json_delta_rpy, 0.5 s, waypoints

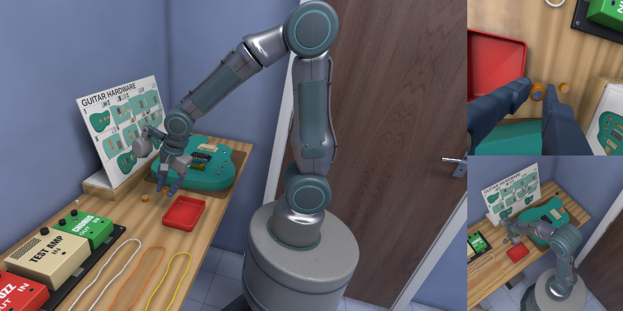R 454 94 84, 26 3 -97, 97 0 26, 23. Base. Camera 58 655 575, 26 -84 -47, -94 -34 9

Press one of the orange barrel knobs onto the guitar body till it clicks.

{"arm": {"position": {"x": -51.1, "y": -180.4, "z": 22.6}, "rotation": {"roll": -1.3, "pitch": -0.4, "yaw": -8.6}, "grip": 0.00}}
